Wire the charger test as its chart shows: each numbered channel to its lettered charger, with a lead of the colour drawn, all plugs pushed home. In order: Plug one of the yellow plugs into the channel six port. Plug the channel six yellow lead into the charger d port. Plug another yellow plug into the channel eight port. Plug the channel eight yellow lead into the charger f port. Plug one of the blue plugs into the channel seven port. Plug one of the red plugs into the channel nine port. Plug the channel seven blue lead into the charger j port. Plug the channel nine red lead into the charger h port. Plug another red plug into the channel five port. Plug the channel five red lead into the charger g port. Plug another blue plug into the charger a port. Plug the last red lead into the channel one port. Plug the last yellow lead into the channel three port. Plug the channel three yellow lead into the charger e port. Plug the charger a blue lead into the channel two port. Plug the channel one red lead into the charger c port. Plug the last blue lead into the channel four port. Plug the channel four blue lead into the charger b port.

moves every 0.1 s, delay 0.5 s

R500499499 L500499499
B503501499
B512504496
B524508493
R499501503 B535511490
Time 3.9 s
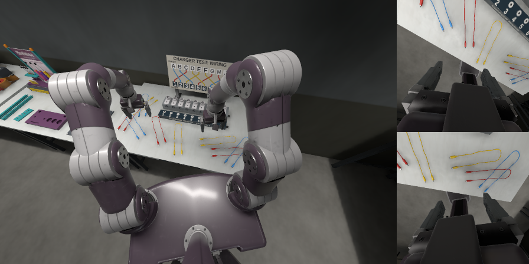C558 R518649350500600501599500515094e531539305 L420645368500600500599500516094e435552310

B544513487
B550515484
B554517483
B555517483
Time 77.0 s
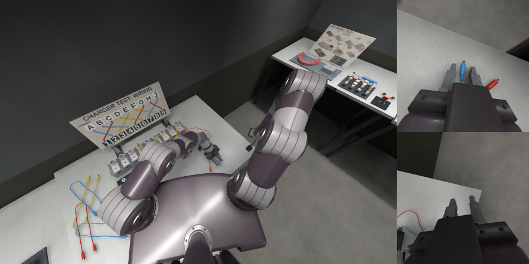C558 R587682356523587543588500452032e570562325 L536723328555570456437500422032e481631314

hold
L499481500502500500500
L497461502506501501500
L489450507514503503500
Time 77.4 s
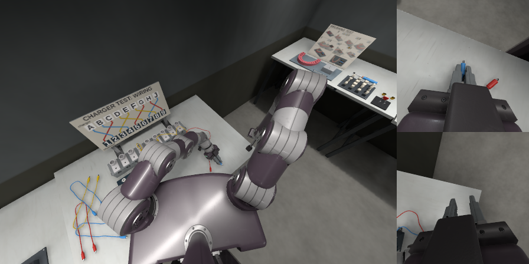C558 R587682356523587543588500452032e570562325 L536723328555571456437500422011e481630314

Re500500499 L480446512522504504500e493424488
L474448516526505506500
L470454520528507509500
L467462523528507511500
L463469526528507512500
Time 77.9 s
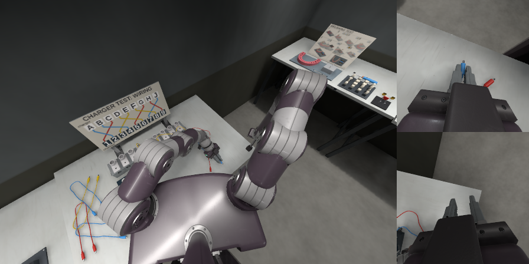C558 R587682356523587543588500452032e570562325 L535712329554575461437506423011e480612312

L459478528527508514500
L457486529526507516500
L459492528524506517500
L461496526522506516500
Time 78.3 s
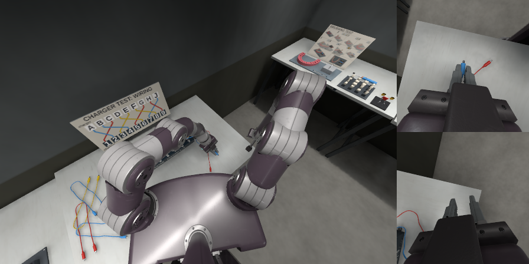C558 R587682356523587543588500452032e570563325 L523691339545589492429529435010e475585303

L461498526521506516500
L454500529522505519500e506494525
Re499500498 L445504531522504523500e499511518
L442507532520502524500
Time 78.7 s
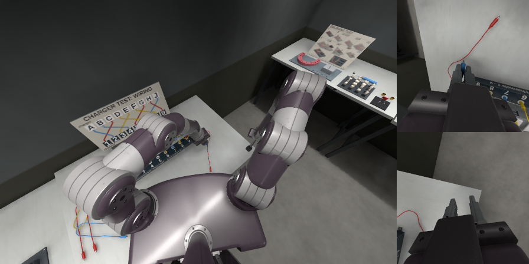C558 R587682356523587543588500452032e570563325 L506683351526593525417535457010e471574299

L450510529517501521500
L466515522511500515500
L481514513506499509500
L492507505
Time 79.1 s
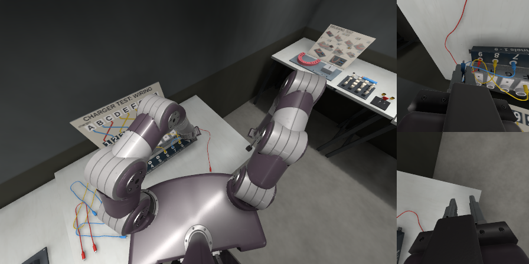C558 R587682356523588543588500452032e570562324 L487682364506585552406522475011e472570310

hold
R499498498
hold
hold
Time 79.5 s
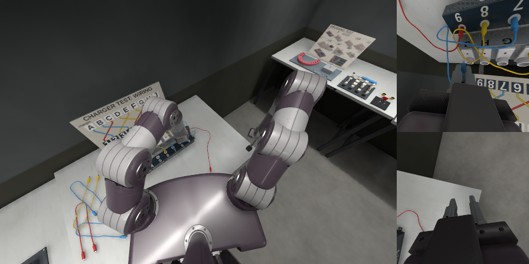C558 R587682356523587543588500452032e570562324 L470688376486572568402501479011e471581318

L496499505
L493499513
L492506516
L493514514
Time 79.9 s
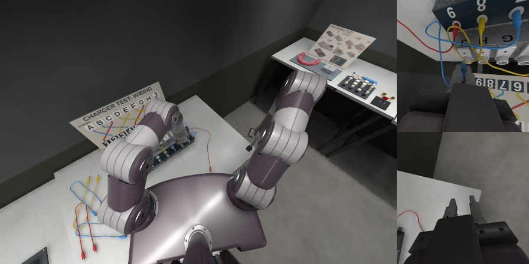C558 R587682356523587543588500452032e570562324 L469689377484571569402500478011e471582318

L495519508
L498520502
L499513502
L500504505
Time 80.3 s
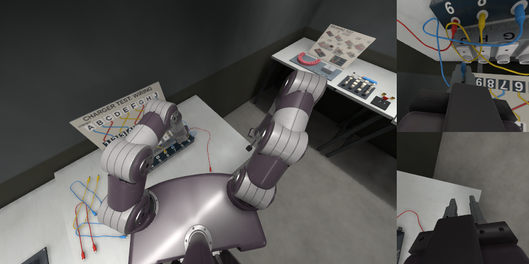C558 R587682356523587543588500452032e570562324 L467690381484571569402500478011e469584320

L501500509
L501500512
L501499512
L501498510
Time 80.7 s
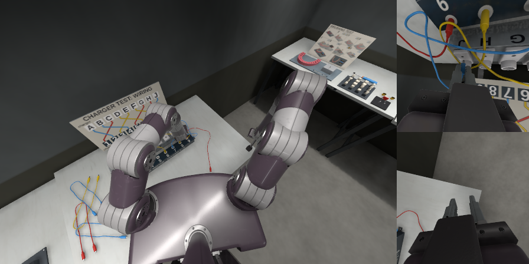C558 R587682356523587543588500452032e570562324 L465698384484571569402500478011e468592323

L499499503
L498499495
L498498490
L497498489
